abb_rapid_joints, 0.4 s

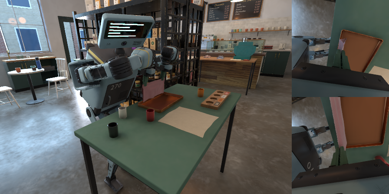R joints 131 3 -80 109 115 -92 17, 291 58 155, -20 0 -98, 98 2 -20, 2. L joints 131 65 -79 137 121 -104 -14, 300 261 155, -21 -1 -98, 98 0 -21, 2. Torso joints 372. Base. Camera 958 -732 437, -60 72 -34, 77 63 -3
T_ROB_R: MoveAbsJ [130.6,3.2,-80.5,109.3,114.6,-92.1,17.1], vmax, fine, tool0;
T_ROB_R: g_MoveTo 1.9;
T_ROB_L: MoveAbsJ [131.1,65.4,-79.2,136.7,121.0,-103.6,-13.9], vmax, fine, tool0;
T_ROB_L: g_MoveTo 1.8;
Set_torso [371.7];
Set_base [0.0,0.0,0.0];

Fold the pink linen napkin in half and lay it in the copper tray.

T_ROB_R: MoveAbsJ [128.2,3.3,-83.4,107.1,115.2,-90.7,14.2], vmax, fine, tool0;
T_ROB_R: g_MoveTo 0.0;
T_ROB_L: MoveAbsJ [129.5,65.2,-83.8,134.3,118.9,-103.1,-17.3], vmax, fine, tool0;
T_ROB_L: g_MoveTo 0.0;
Set_torso [367.5];
